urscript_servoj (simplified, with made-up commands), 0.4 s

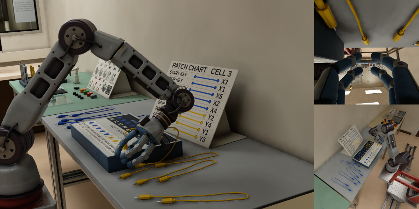R joints 28 33 100 -28 98 67, 610 -289 65, -83 -7 -55, 8 -100 1, 18, tips 19 -17 146, 18 17 146, -18 17 146, -18 -17 147. Torso joints 195. Base. Camera 201 -1403 510, 42 88 -23, 90 -44 -6
servoj([0.4965, 0.5776, 1.7385, -0.4841, 1.7112, 1.1630])
rq_move(218)
set_thumb([0.019, -0.017, 0.146])
set_index([0.018, 0.017, 0.146])
set_middle([-0.018, 0.017, 0.146])
set_ring([-0.018, -0.017, 0.147])
set_torso([0.195])
set_base([0.000, 0.000, 0.0000])

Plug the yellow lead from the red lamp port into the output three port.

servoj([0.4793, 0.6093, 1.7796, -0.5187, 1.6323, 1.1668])
set_index([0.018, 0.018, 0.146])
set_ring([-0.018, -0.017, 0.146])
